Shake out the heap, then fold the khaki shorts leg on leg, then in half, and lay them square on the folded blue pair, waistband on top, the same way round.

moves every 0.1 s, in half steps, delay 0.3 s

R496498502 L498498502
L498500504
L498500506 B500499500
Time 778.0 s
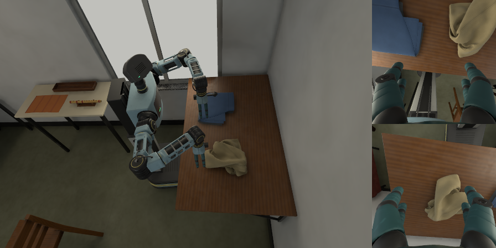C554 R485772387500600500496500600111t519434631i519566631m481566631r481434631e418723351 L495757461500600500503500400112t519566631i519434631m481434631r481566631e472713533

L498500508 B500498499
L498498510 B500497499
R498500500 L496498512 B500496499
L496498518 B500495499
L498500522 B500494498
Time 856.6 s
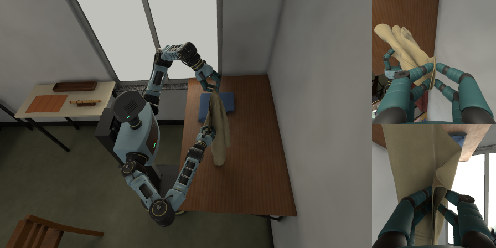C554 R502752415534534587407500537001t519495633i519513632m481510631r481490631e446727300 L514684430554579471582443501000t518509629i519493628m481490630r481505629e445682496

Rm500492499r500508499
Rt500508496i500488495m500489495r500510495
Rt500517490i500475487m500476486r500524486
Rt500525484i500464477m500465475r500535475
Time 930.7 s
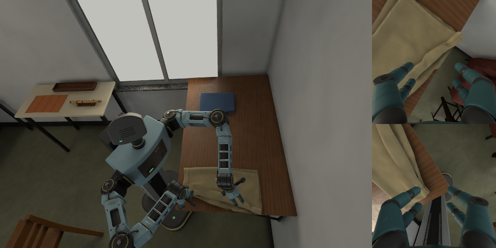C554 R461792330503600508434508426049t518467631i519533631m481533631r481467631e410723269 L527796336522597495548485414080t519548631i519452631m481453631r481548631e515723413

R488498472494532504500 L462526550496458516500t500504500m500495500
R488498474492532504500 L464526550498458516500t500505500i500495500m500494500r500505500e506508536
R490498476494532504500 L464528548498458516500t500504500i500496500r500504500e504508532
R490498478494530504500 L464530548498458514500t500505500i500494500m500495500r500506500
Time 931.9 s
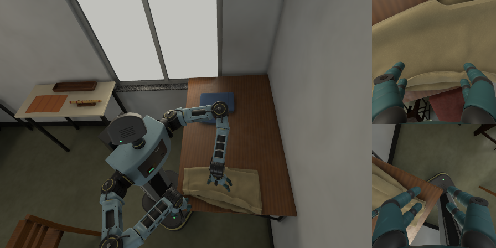C554 R456792317500600500407500464049t518467631i519533631m481533631r481467631e401722266 L509813359503600499594497465112t518565631i519435631m481435631r481565631e518729430

L496534502
L498528502
L498520502
L498514502
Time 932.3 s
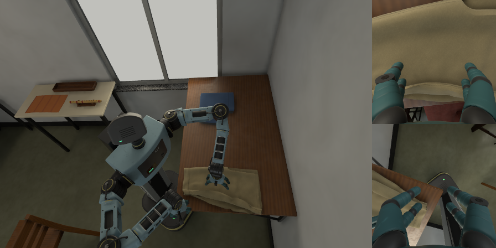C554 R456792316500600500405500470049t518467631i519533631m481533631r481467631e400722265 L507821361500600500597500476112t518566631i519434631m481434631r481566631e518733429

hold
hold
hold
hold
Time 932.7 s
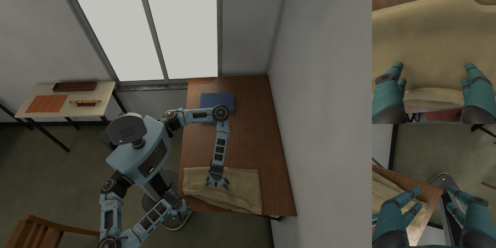C554 R455792316500600500405500470049t518467631i519533631m481533631r481467631e400722265 L507824361500600500597500476112t518566631i519434631m481434631r481566631e518735428

hold
hold
L500500500
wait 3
L498498496
L498498494
L496498488
L494500484
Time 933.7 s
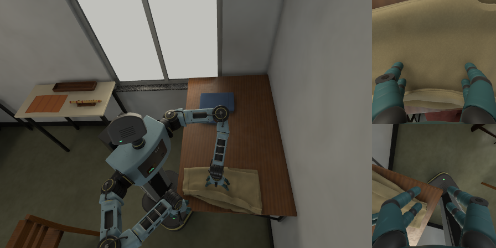C554 R455792316500600500405500470049t518467631i519533631m481533631r481467631e400722265 L507825361500600500597500476112t518566631i519434631m481434631r481566631e518735428

L494500478
L492498474
L492498472
L492498470e498500468
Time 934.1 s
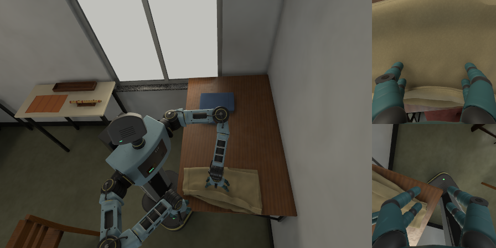C554 R455792316500600500405500470049t518467631i519533631m481533631r481467631e400722265 L507825358500600500597500476112t518566631i519434631m481434631r481566631e518735426

L492498470e496498464
L492498470
L490500470
L492498470
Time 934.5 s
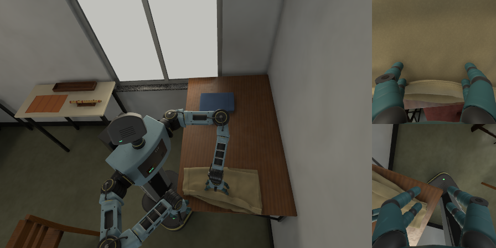C554 R455792316500600500405500470049t518467631i519533631m481533631r481467631e400722265 L506825354500600500597500476112t518566631i519434631m481434631r481566631e518735421

L492498474
L494498478
L494498482
L496500486
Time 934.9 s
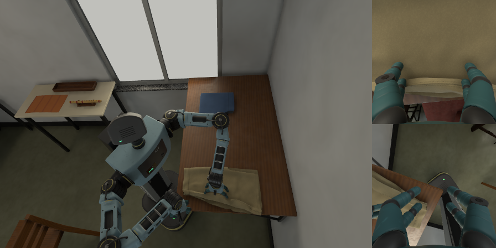C554 R455792316500600500405500470049t518467631i519533631m481533631r481467631e400722265 L505825349500600500597500476112t518566631i519434631m481434631r481566631e518735417

hold
hold
hold
hold
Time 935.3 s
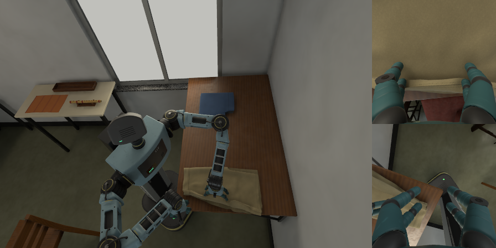C554 R455792316500600500405500470049t518467631i519533631m481533631r481467631e400722265 L504825346500600500597500476112t518566631i519434631m481434631r481566631e517736413

L498498498
L496498494
L496498488
L494500484
L494500480
L492500476
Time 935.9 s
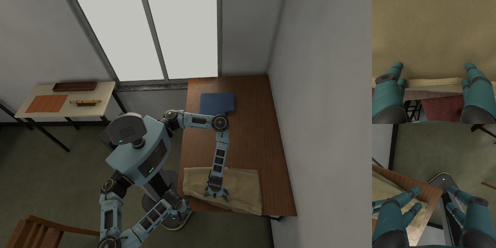C554 R455792316500600500405500470049t518467631i519533631m481533631r481467631e400722265 L504825345500600500597500476112t518566631i519434631m481434631r481566631e517736412

L492500474
L492500472
L492500470
L492498470
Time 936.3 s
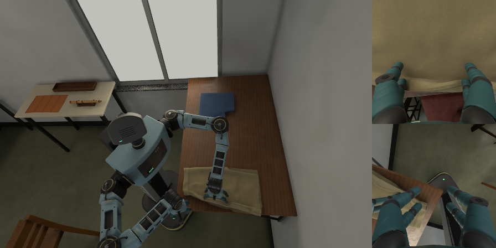C554 R455792316500600500405500470049t518467631i519533631m481533631r481467631e400722265 L504825342500600500597500476112t518566631i519434631m481434631r481566631e516737409

L494498474
L494498478
L496500484
L496500488
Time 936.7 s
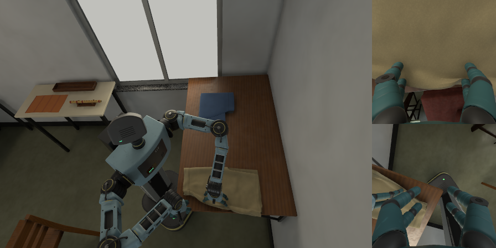C554 R455792316500600500405500470049t518467631i519533631m481533631r481467631e400722265 L503825337500600500597500476112t518566631i519434631m481434631r481566631e515738406

hold
hold
hold
hold
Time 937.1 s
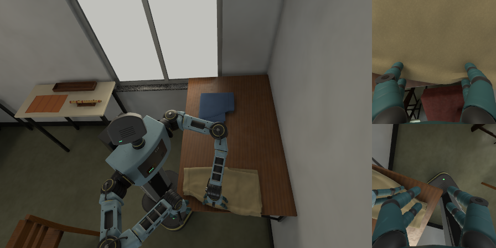C554 R455792316500600500405500470049t518467631i519533631m481533631r481467631e400722265 L502825334500600500597500476112t518566631i519434631m481434631r481566631e514738402

hold
L498494500
L498488498
L498480496
L500472496
L500460496
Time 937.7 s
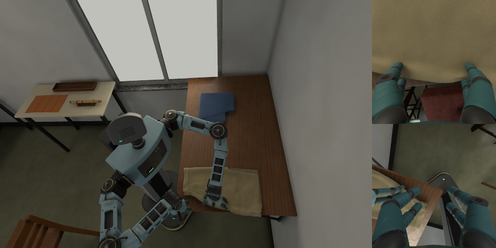C554 R455792316500600500405500470049t518467631i519533631m481533631r481467631e400722265 L502824333500600500597500476112t518566631i519434631m481434631r481566631e514738402

L502450498
L506440498500506500500
L510434502500512500500
L516428504500522500500
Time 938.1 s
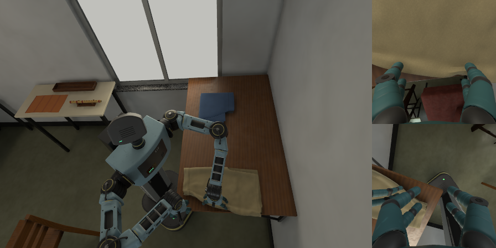C554 R455792316500600500405500470049t518467631i519533631m481533631r481467631e400722265 L502819332500600500597500476112t518566631i519434631m481434631r481566631e514735403

L526424508500528500500
L538420510500530500500
L546416514500532500500
L548420516500530500500
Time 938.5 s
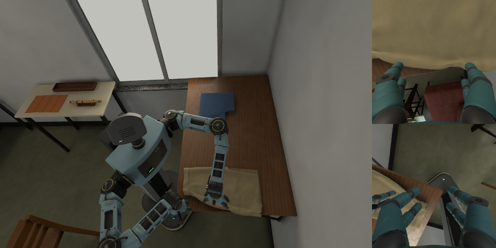C554 R455792316500600500405500470049t518467631i519533631m481533631r481467631e400722265 L505808333500600500594500467112t518566631i519434631m481434631r481566631e515731405

L546428516500526500500
L538440514500520500500
L530454512502514500500
L518470508502508500500
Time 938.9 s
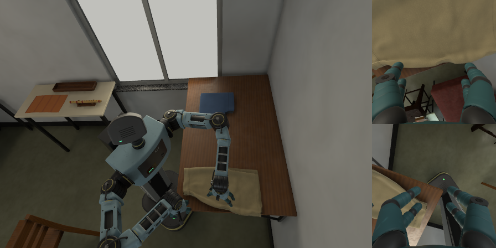C554 R455792316500600500405500470049t518467631i519533631m481533631r481467631e400722265 L512795335500600499588500452112t518566631i519434631m481434631r481566631e515726410

hold
hold
hold
hold
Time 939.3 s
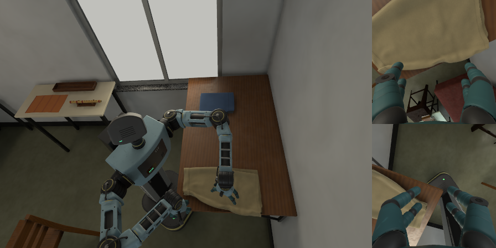C554 R455792316500600500405500470049t518467631i519533631m481533631r481467631e400722265 L516789336500600500585500447112t518566631i519434631m481434631r481566631e515724412

B500500501
B498498508
B495495520
B491491535
B488487548
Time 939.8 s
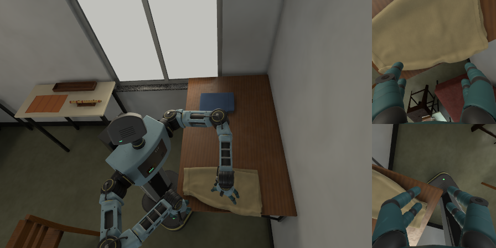C554 R456792316500600500405500469049t518467631i519533631m481533631r481467631e401722265 L516789337500600500585500447112t518566631i519434631m481434631r481566631e515724413

B485484559
B483482567
B482481573
B482481574
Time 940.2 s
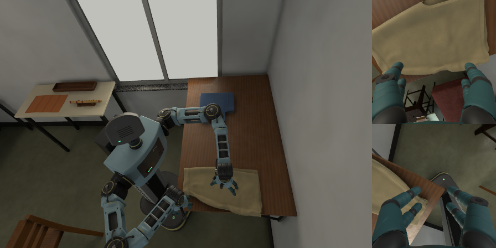C554 R458792322500600500409500459049t518467631i519533631m481533631r481467631e407722265 L516789349500600500590500457112t518566631i519434631m481434631r481566631e508724422

B482481573
B483482568
B485484560
B488488549
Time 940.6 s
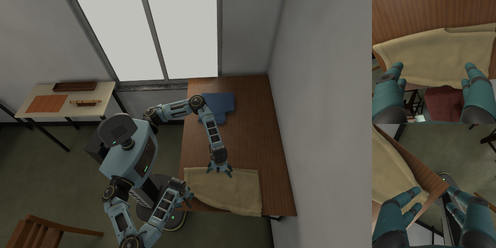C554 R460792334500600500421500438049t518467631i519533631m481533631r481467631e426722267 L510789374500600500598500479112t518566631i519434631m481434631r481566631e483724444

B491491537
B494494522
hold
hold
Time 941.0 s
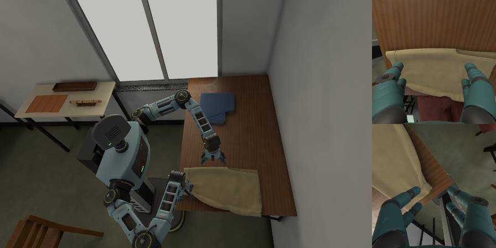C554 R460792341500600500431500427049t518467631i519533631m481533631r481467631e436722270 L503789388500600500600500495112t518566631i519434631m481434631r481566631e466724454

hold
hold
hold
R496504508500504500500 L490502506t500498500i500502500m500502500r500498500
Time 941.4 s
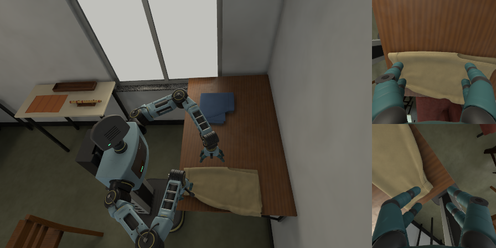C554 R460792342500600500432500426049t518467631i519533631m481533631r481467631e437722270 L502789389500600500600500496112t518566631i519434631m481434631r481566631e464724455

R496510514500510500500m500499500 L484510510t500495502i500506502m500507502r500494502
R496520526500518500500 L474518518498502500500t500495500i500504500m500504500r500496500
R496528534500526500500 L466524526t500494501i500508502m500508502r500492502
R496536544500532500500 L456530534498502500500t500487503i500521504m500520504r500480504
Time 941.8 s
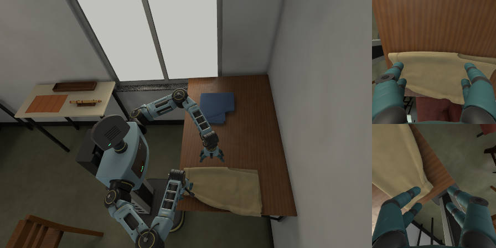C554 R460792343500600500431500428049t518467631i519533631m481533631r481467631e438722271 L502790390500600500600500496112t518564631i519436632m481436632r481564632e464724456

R494542550500540500500i500499500r500501500 L446536536496502500500t500493499i500507499m500507499r500494499
R494544554500544500500 L442538538t500494498i500504497m500504497r500496497
R494544552500546498500t500501500i500498500m500498500 L440540536496502502500t500504498i500495498m500495498r500506498
R494544550500546498500i500499500m500499500 L440538534496504502500t500491500i500514500m500514500r500486500
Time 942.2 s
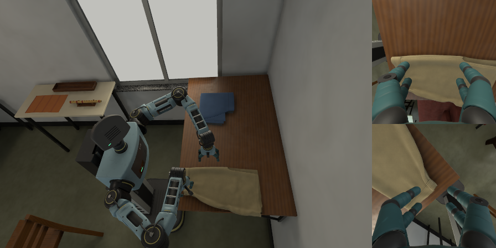C554 R459798349499600500420500440049t518467631i519533631m481533631r481467631e443724277 L496794394500600499600499495086t518552633i519451634m481451634r481550635e461726462

R494542546500546498500 L440536532t500490500i500507499m500508499r500493499
R494542540500546500500 L440536528498504500500t500490500i500508499m500508499r500493499
R494540536502544500500 L442534526498502500500t500491500i500507499m500506499r500494499
R494538530502542500500 L440534522498502502500t500496499i500503499m500504499r500498499
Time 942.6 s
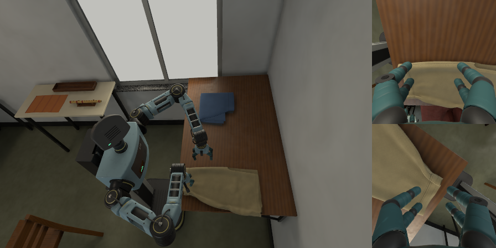C554 R459805357500600500407500462047t518468631i519532631m481532631r481468631e449727285 L486801400500600497600500493073t519546632i519456632m481456632r481545633e458728470

R494536528502538498500e516516530 L440532518498502502500t500496499i500504499m500504499r500497499
R494534524504532498500 L438530514t500497500i500504500m500504500r500496500
R494534522506526498500 L436528514t500495500i500505500m500505500r500495500
R492534520506524500500 L436528512i500505500r500495500
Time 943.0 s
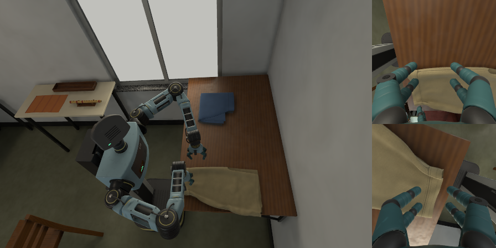C554 R458811362499600500401499485047t518468631i519532631m481532631r481468631e453731291 L477806404500600495600500492061t519538631i519461631m481461631r481541631e454731476

R494532518506522500500 L438526510t500496500i500505500m500505500r500495500
R494528514506522500500 L446526508r500495500e492508512
R494528508506520500500 L456522504t500498500i500504500m500504500e498504502
R496526502 L468520494t500494499i500509499m500509499r500491499
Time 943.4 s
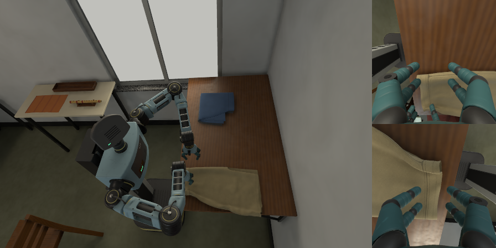C554 R457817366500600503400500499047t518468631i519532631m481532631r481468631e454734294 L467811406500600495600500491051t519533631i519466631m481466631r481536631e452733479

R496526496 L476518484t500499500i500501500m500501500r500498500
R496524492 L484516474t500501500i500498500m500498500
R498518488 L486514468
R498512486 L490512464
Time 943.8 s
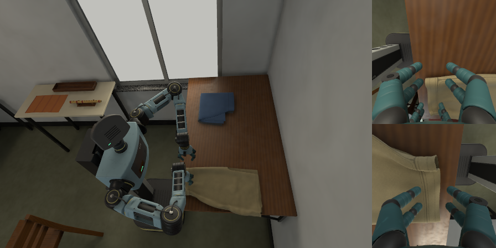C554 R457821367500600505400500508047t518468631i519532631m481532631r481468631e454737294 L462815405500600495600500491041t519529631i519472631m481472631r481529631e452734479

R496506482 L490512464
R496504480 L490512464
R496502478 L492510464
R496500476 L492508464
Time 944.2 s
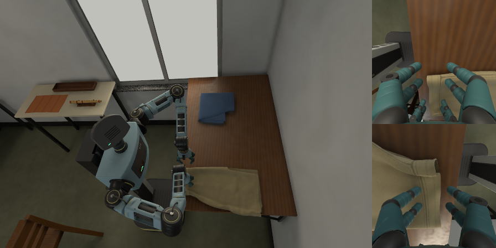C554 R457824365500600505400500508047t518468631i519532631m481532631r481468631e454738293 L460817400499600495600500491046t519531631i519469631m481469631r481531631e456735474

R494500472 L492508464
R494500468 L494508464
R494500466 L494508466
R496500468 L496506468
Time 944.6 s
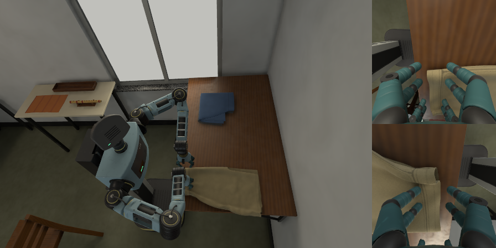C554 R456824361500600505400500508047t518468631i519532631m481532631r481468631e452738289 L459819395499600495600500491046t519531631i519469631m481469631r481531631e460737468

R496500472e488490478 L496504472
R496500476 L498502476
R496500482 L498502482
R496500488
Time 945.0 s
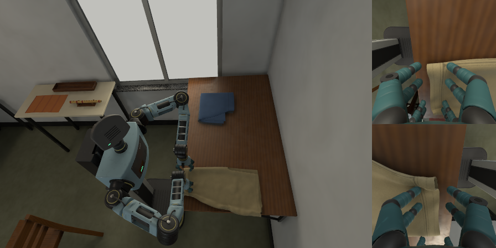C554 R456824356500600505400500508047t518468631i519532631m481532631r481468631e450737284 L459820389499600495600500492046t519531631i519469631m481469631r481531631e462738463

hold
R498498498
hold
hold
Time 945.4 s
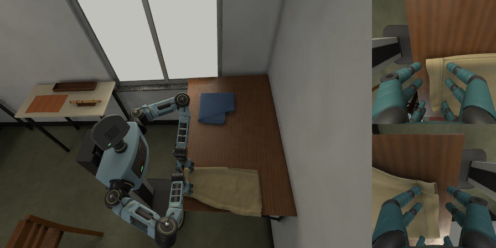C554 R456824354500600505400500508047t518468631i519532631m481532631r481468631e449736283 L459820387499600495600500491046t519531631i519469631m481469631r481531631e463738461

hold
R502498500 L500500498
R504496502 L502504498
R510494504 L504508496
R512494504 L506512496
R510496504 L504516496
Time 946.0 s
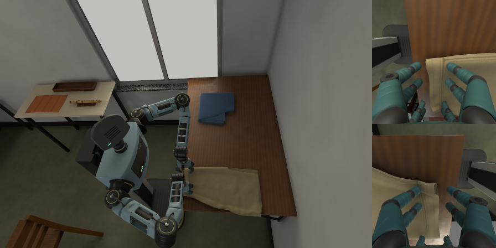C554 R456824354500600505400500508047t518468631i519532631m481532631r481468631e449736283 L459821387499600495600500491046t519531631i519469631m481469631r481531631e463739461

R508498502 L504518498
R504506502 L500520498
R500512500 L500522500
R498518500 L498522500e502508494
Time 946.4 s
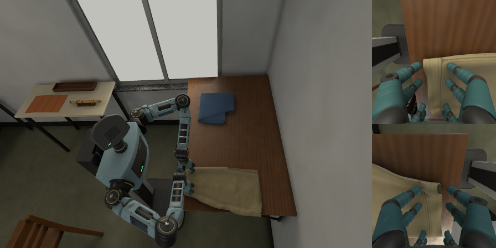C554 R458824354500600505400500508047t518468631i519532631m481532631r481468631e449736283 L460823386499600495600500492046t519531631i519469631m481469631r481531631e463740460

R498520500 L498520500e502506494
R498518500 L498516500e502504494
R498516500 L498512500
hold
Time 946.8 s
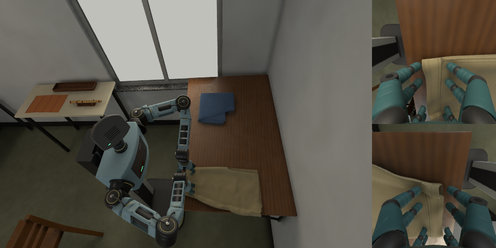C554 R458826355500600505400500508047t518468631i519532631m481532631r481468631e450737284 L460827386499600495600500491046t519531631i519469631m481469631r481531631e464741459

Lt500501501r500501500
Rr500501500 Lt500501501
hold
Lr500502500
